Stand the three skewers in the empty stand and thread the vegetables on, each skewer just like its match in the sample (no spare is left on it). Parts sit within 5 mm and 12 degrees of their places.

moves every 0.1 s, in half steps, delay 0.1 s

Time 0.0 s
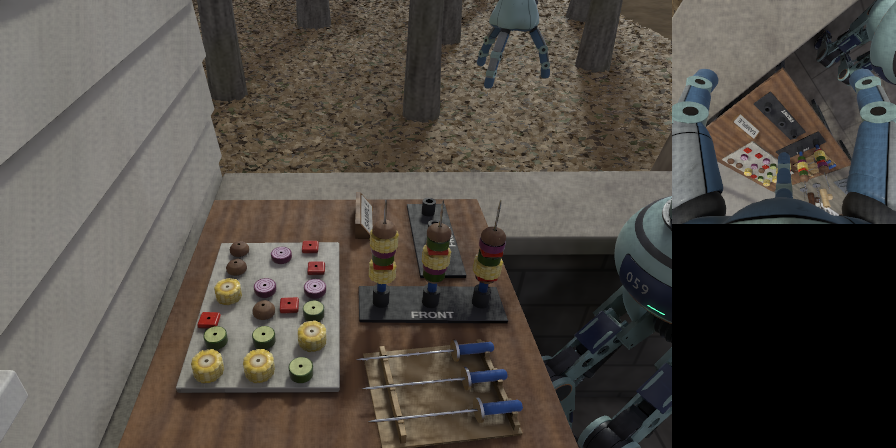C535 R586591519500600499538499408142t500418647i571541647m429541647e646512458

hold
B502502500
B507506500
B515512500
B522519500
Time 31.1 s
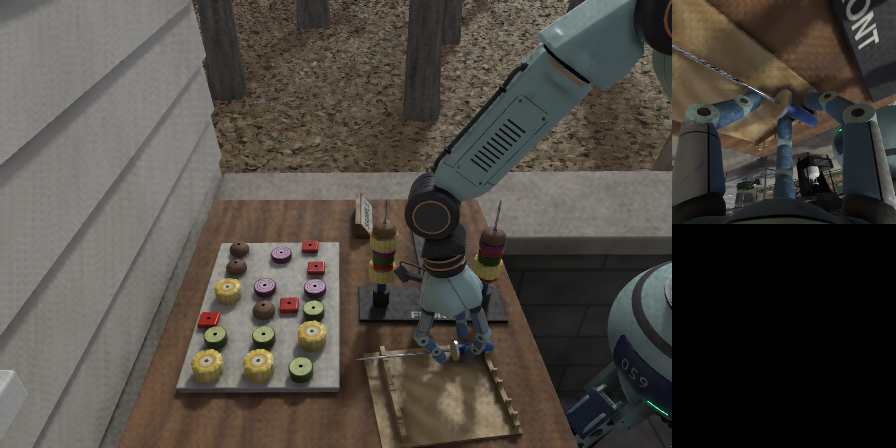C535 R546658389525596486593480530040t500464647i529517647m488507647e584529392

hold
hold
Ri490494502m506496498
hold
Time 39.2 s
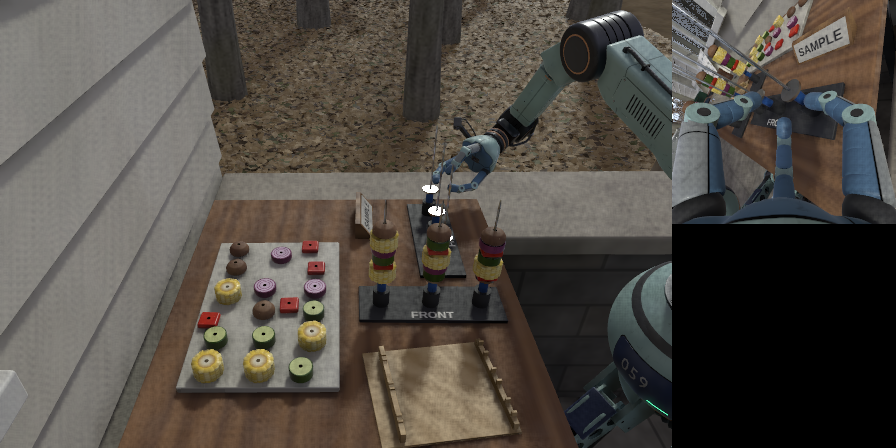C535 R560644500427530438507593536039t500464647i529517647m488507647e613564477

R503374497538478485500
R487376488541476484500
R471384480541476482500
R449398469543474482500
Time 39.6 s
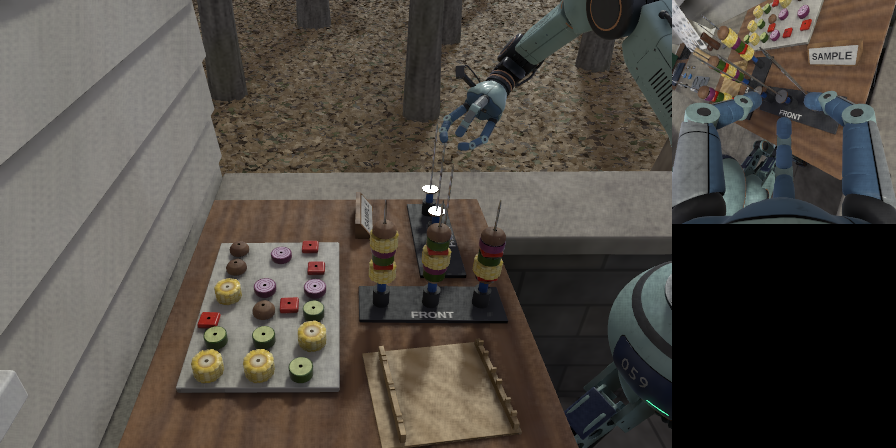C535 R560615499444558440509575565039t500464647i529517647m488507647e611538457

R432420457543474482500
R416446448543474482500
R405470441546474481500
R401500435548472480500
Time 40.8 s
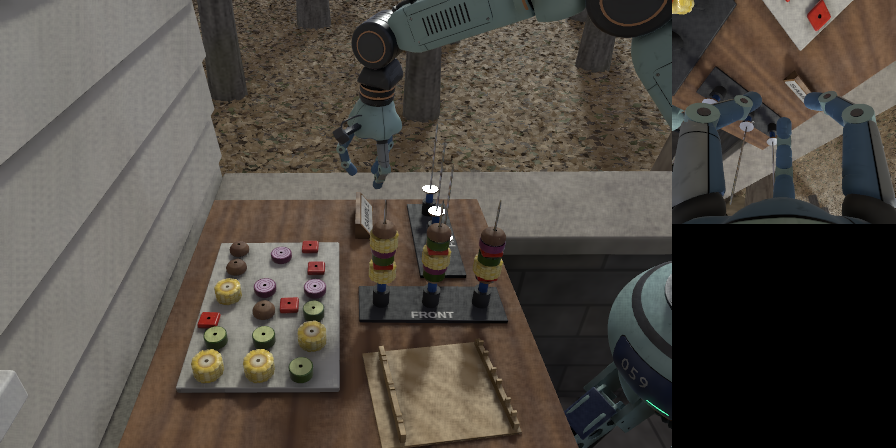C535 R509625461500598519465482592039t500464647i529517647m488507647e581533411

R434586435540478485500
R441582440535480488500
R449576448528484490500
R467560466519490493500
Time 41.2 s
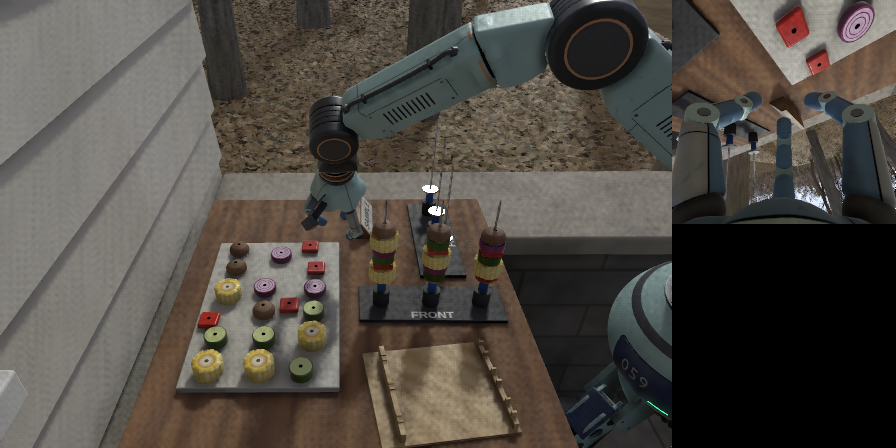C535 R496643448505589546449463577039t500464647i529517647m488507647e567548402

R482542484511494497500
R494520494
R499506497
R500500500500500500500
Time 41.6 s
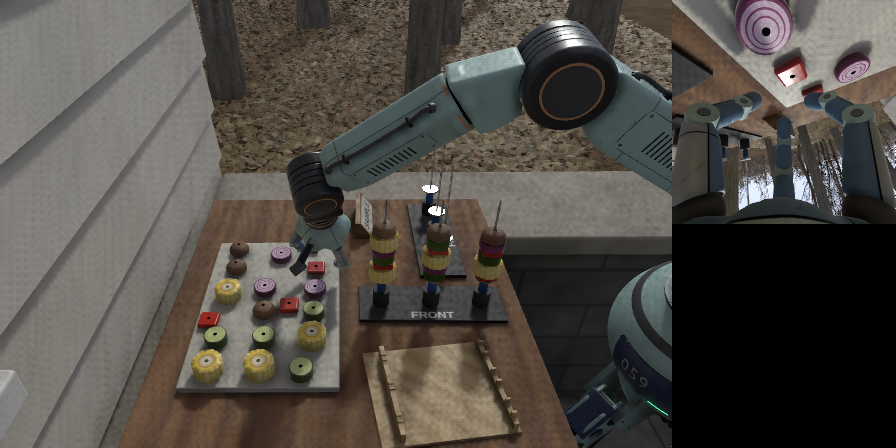C535 R492650444505585553445458572039t500464647i529517647m488507647e563552400

hold
Rt500510500i510506500m490506500
Rt500512504i515508500m491505499
Rt500513503m490506499
Rt500516500i507504499m488507500
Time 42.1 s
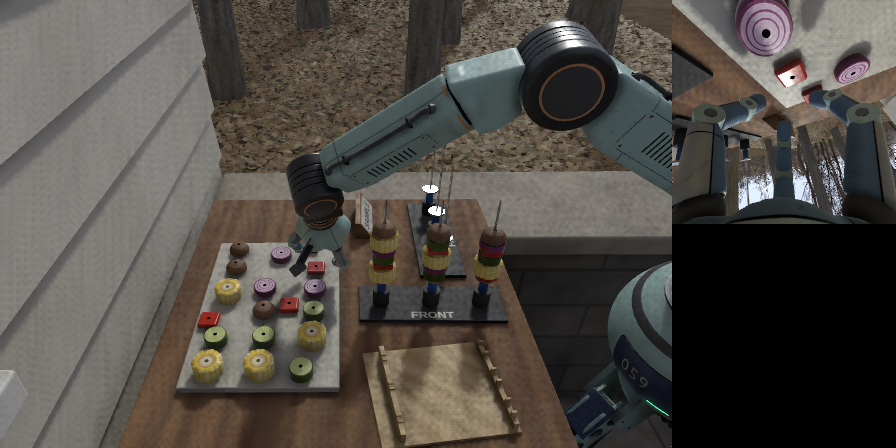C535 R492650444505585553445458572045t500472648i537521647m482510646e563552400

Rt500517497m487507501
hold
hold
Rm498501500
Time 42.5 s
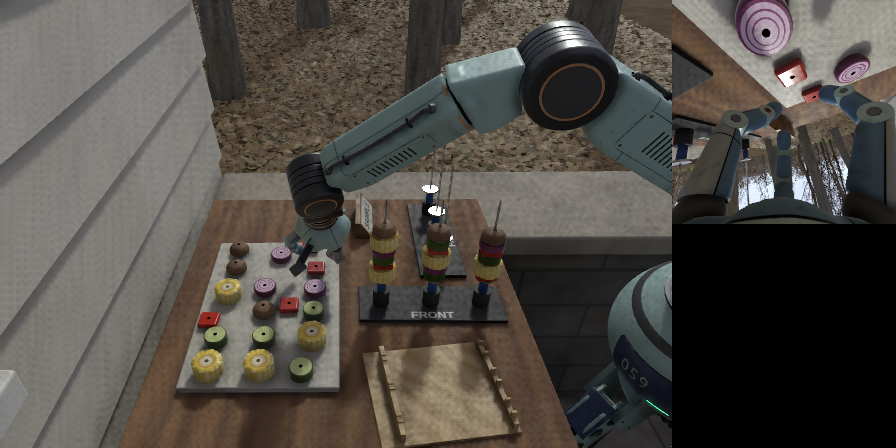C535 R492650444505585553445458572047t500492647i543525646m468518647e563552400

hold
hold
R500514500
R500526500
R500534500
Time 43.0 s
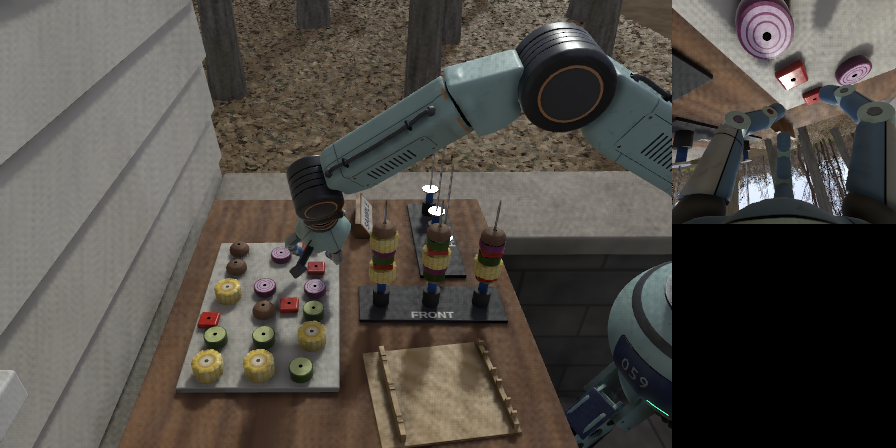C535 R492652444505585553445458572048t500492647i544525646m467519647e563553400

R500536500501500498500
R500530500
R500520500
R500510500
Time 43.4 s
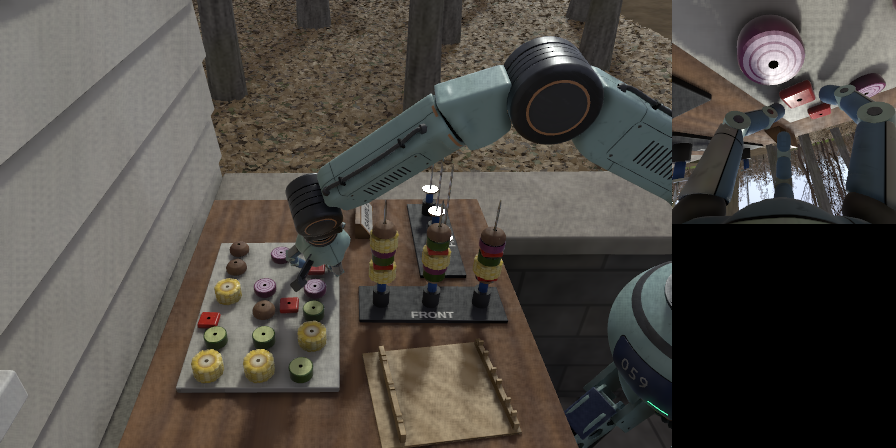C535 R492659444506585553445459572048t500492647i544525646m467519647e561557400

hold
hold
Ri495497500
hold
hold
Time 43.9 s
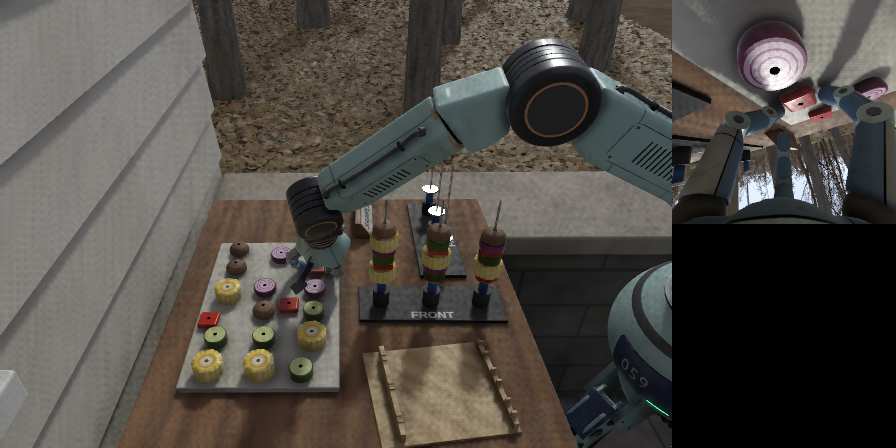C535 R492659444506585553445459572046t500492647i541524646m467519647e560558400

Ri496497500
Ri496498500
Ri496498500
Ri496498500
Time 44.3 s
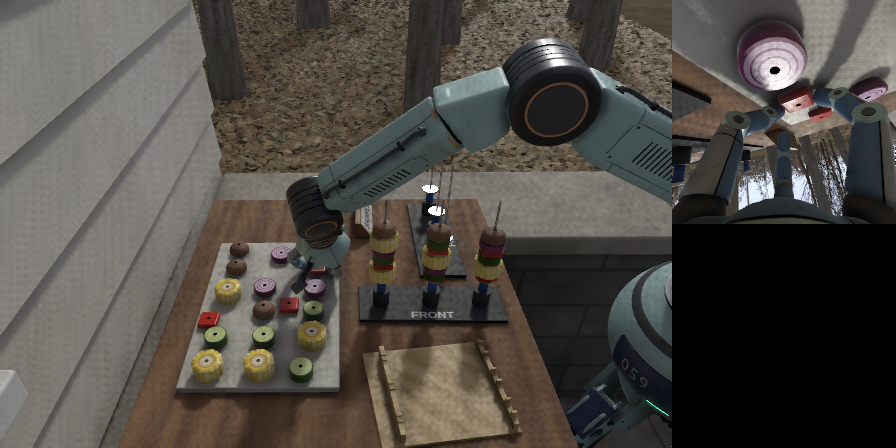C535 R492659444506585553445459572043t500492647i538522647m467519647e560558400

hold
Rt500500499
hold
Rt500500499
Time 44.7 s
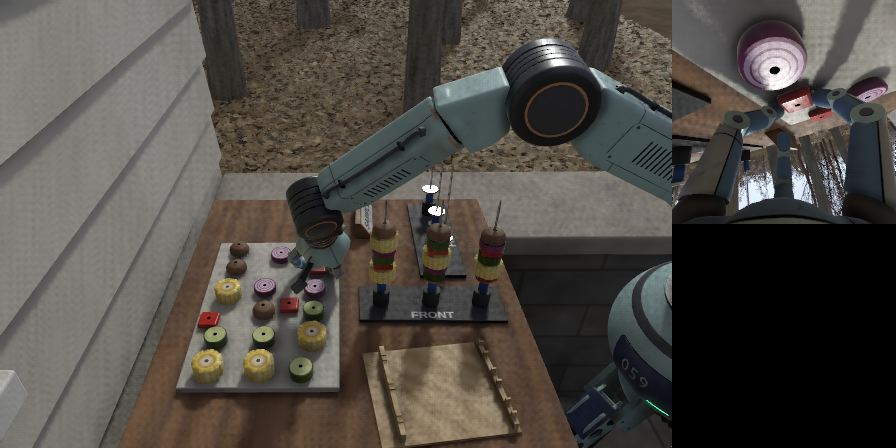C535 R492659444506585553445459572043t500491646i536521647m467519647e560558400

hold
R502496501
R502476501499498502500
R502450501497494503500
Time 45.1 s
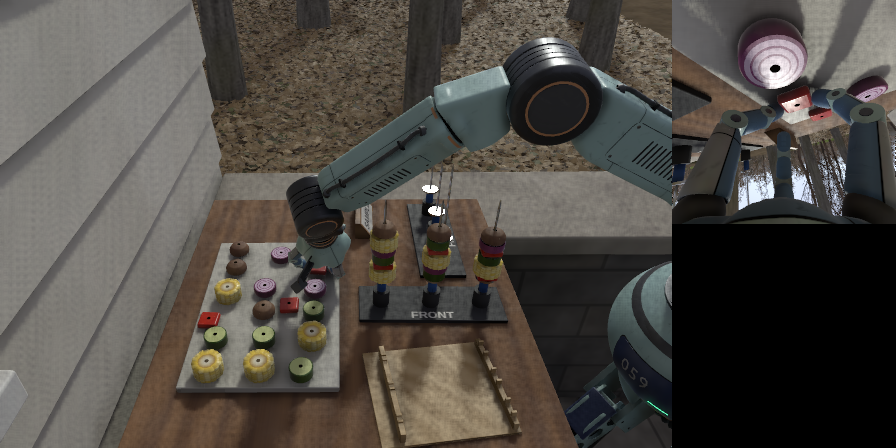C535 R492659444506585553444459572043t500491646i536521647m467519647e561557400

R510420507489482496500
R519396519480468490500
R533392536475456486500
R546402548471452485500
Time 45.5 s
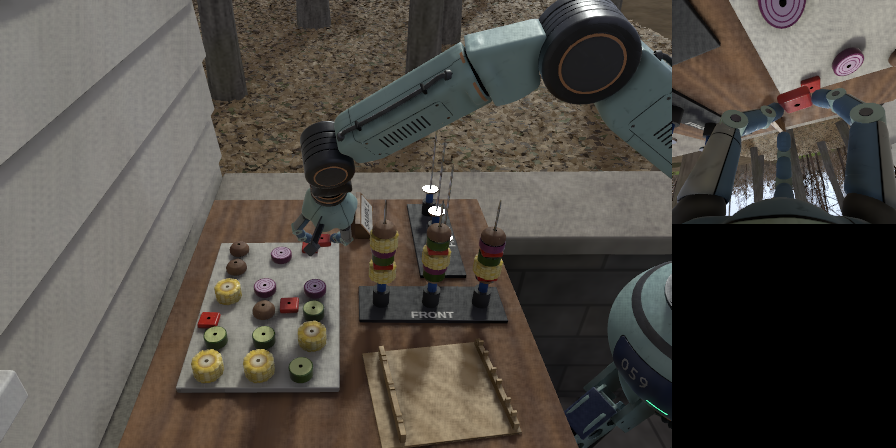C535 R495640447500590544431468565043t500491646i536521647m467519647e569545402

R553416557473448487500
R556430562475446492500
R560440563478444495500
R560446561481444500500
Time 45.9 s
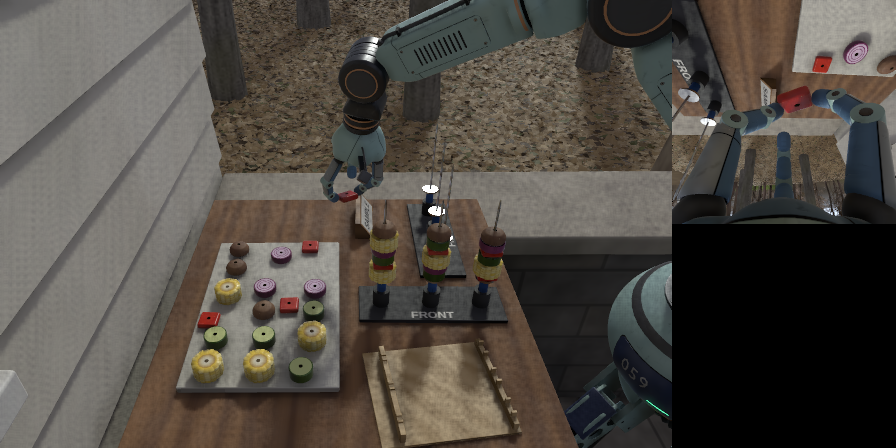C535 R508622460492597522407485533043t500491646i536521647m467519647e586529411

R560450561484444505500
R560452563489444509500
R562456563495446515500
R566456563500446519500
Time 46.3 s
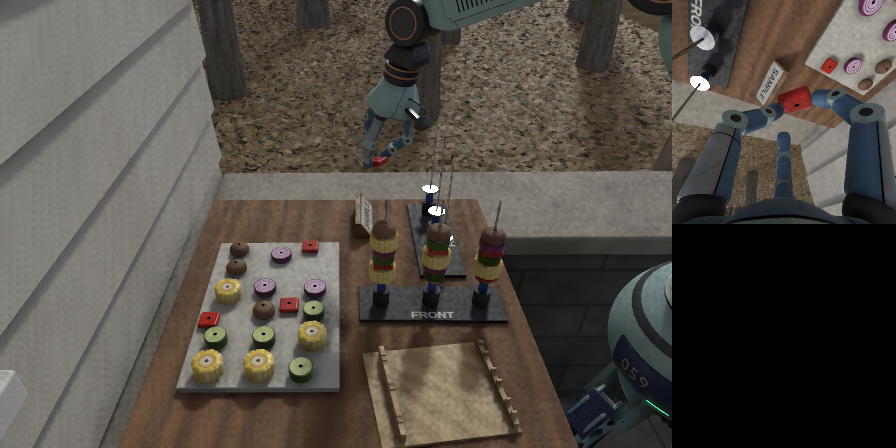C535 R519612472481598509402481500043t500491646i536521647m467519647e595524414

R571456566505448523500
R573460569511452524500
R578462573517456524500
R580464573522462524500
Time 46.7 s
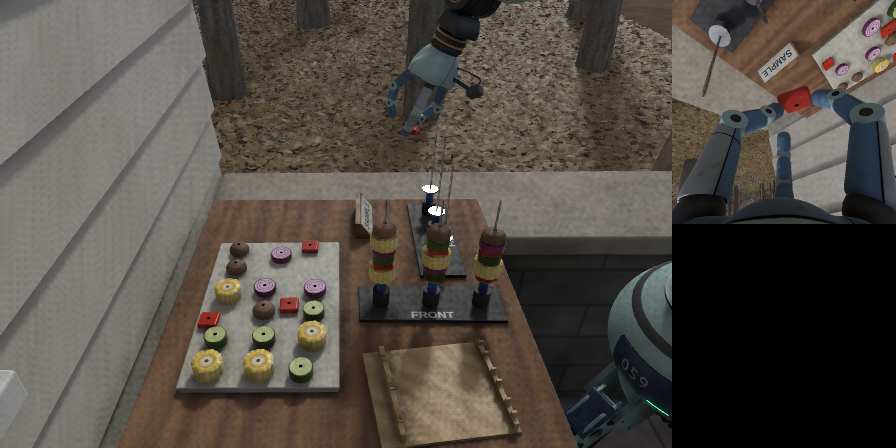C535 R536602489459591503416463460043t500491646i536521647m467519647e609517418

R569476561521474519500
R554488548517484514500
R532502531510490507500
R516512516504494501500
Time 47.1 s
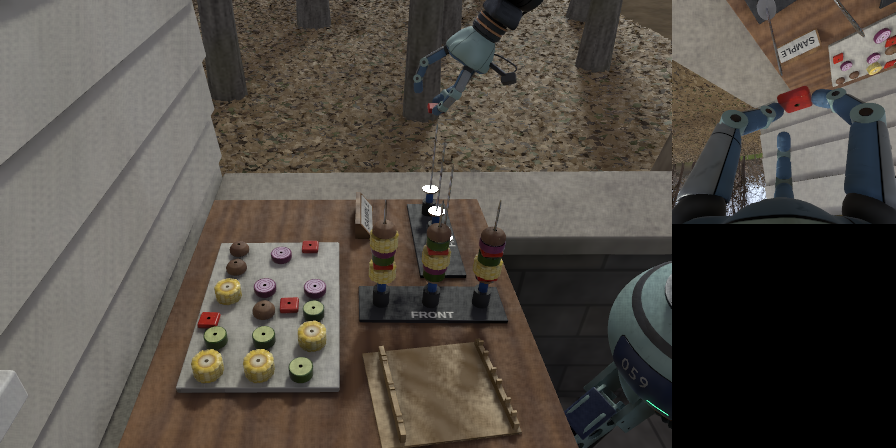C535 R548598500448585507428460444043t500491646i536521647m467519647e614516420

R505510506
hold
hold
R499510497
